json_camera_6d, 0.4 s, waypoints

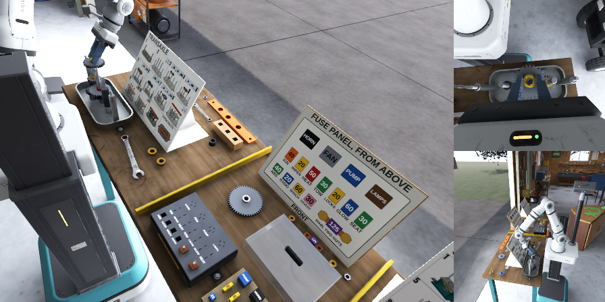R -499 -350 1038, -57 76 31, -58 -64 51, 25. Base. Camera 774, 13 -69 -71
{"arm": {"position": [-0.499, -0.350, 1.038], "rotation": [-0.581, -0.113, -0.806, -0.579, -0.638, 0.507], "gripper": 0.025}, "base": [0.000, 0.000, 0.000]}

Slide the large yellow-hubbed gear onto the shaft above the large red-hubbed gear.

{"arm": {"position": [-0.505, -0.317, 1.071], "rotation": [-0.581, -0.114, -0.806, -0.579, -0.639, 0.507], "gripper": 0.000}, "base": [0.000, 0.000, 0.000]}
